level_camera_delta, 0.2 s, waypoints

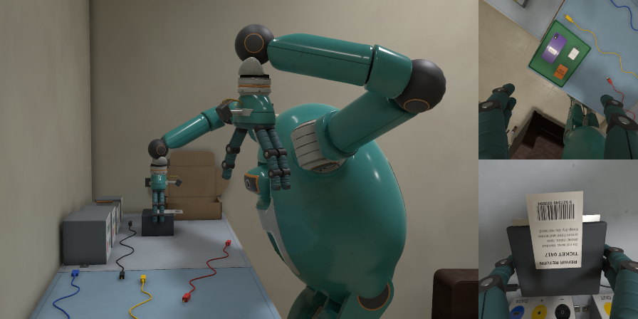R -280 400 1911, 1 100 0, 13 0 -99, 118, tips 0 -68 146, 12 67 146, -12 67 146. L 26 132 982, 0 100 0, -63 0 77, 126, tips 0 75 145, 12 -74 147, -12 -74 147. Base. Camera 1224, 0 10 99, 100 -1 0

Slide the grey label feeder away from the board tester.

R515488501500500500480t500552498i500457501m500457501 L501500500 B500500500
